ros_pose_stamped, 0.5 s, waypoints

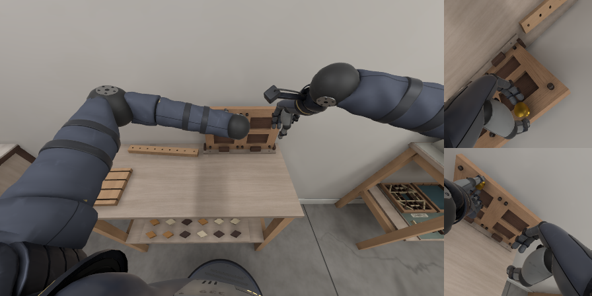R 532 -87 302, 1 0 -100, 98 22 1, 32, tips 15 24 124, 24 70 125, 6 70 126, -10 40 66, -22 39 60. L 642 114 249, 97 22 0, 3 -12 99, 35, tips 15 -22 125, 24 -72 126, 6 -71 125, -10 -42 60, -22 -41 54. Base. Head 12 47. Camera 128 17 618, 67 14 -73, 21 -98 0
right_pose: {position: {x: 0.5322, y: -0.0867, z: 0.3017}, orientation: {x: 0.624, y: 0.782, z: 0.002, w: 0.002}}
right_gripper: {position: 0.0316}
right_thumb: {thumb_x: 0.0147, thumb_y: 0.0236, thumb_z: 0.1244}
right_index: {index_x: 0.0236, index_y: 0.0702, index_z: 0.1253}
right_middle: {middle_x: 0.0060, middle_y: 0.0702, middle_z: 0.1255}
right_ring: {ring_x: -0.0100, ring_y: 0.0400, ring_z: 0.0658}
right_little: {little_x: -0.0216, little_y: 0.0386, little_z: 0.0595}
left_pose: {position: {x: 0.6423, y: 0.1141, z: 0.2488}, orientation: {x: 0.474, y: 0.525, z: 0.579, w: 0.406}}
left_gripper: {position: 0.0349}
left_thumb: {thumb_x: 0.0150, thumb_y: -0.0218, thumb_z: 0.1247}
left_index: {index_x: 0.0235, index_y: -0.0721, index_z: 0.1260}
left_middle: {middle_x: 0.0060, middle_y: -0.0713, middle_z: 0.1255}
left_ring: {ring_x: -0.0101, ring_y: -0.0419, ring_z: 0.0601}
left_little: {little_x: -0.0220, little_y: -0.0408, little_z: 0.0542}
base: {forward: 0.0000, left: 0.0000, turn_left: 0.000}
head: {pan: 0.209, tilt: 0.821}

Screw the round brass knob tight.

right_pose: {position: {x: 0.5313, y: -0.0867, z: 0.3014}, orientation: {x: 0.624, y: 0.781, z: 0.002, w: 0.002}}
right_gripper: {position: 0.0307}
right_thumb: {thumb_x: 0.0148, thumb_y: 0.0243, thumb_z: 0.1245}
right_index: {index_x: 0.0245, index_y: 0.0703, index_z: 0.1252}
right_ring: {ring_x: -0.0101, ring_y: 0.0400, ring_z: 0.0655}
right_little: {little_x: -0.0214, little_y: 0.0386, little_z: 0.0595}
left_pose: {position: {x: 0.6423, y: 0.1141, z: 0.2488}, orientation: {x: 0.142, y: 0.692, z: 0.289, w: 0.646}}
left_gripper: {position: 0.0355}
left_thumb: {thumb_x: 0.0153, thumb_y: -0.0220, thumb_z: 0.1248}
left_index: {index_x: 0.0234, index_y: -0.0716, index_z: 0.1260}
left_middle: {middle_x: 0.0065, middle_y: -0.0718, middle_z: 0.1255}
left_ring: {ring_x: -0.0100, ring_y: -0.0398, ring_z: 0.0655}
left_little: {little_x: -0.0214, little_y: -0.0391, little_z: 0.0598}
base: {forward: 0.0000, left: 0.0001, turn_left: -0.001}
head: {pan: 0.211, tilt: 0.820}
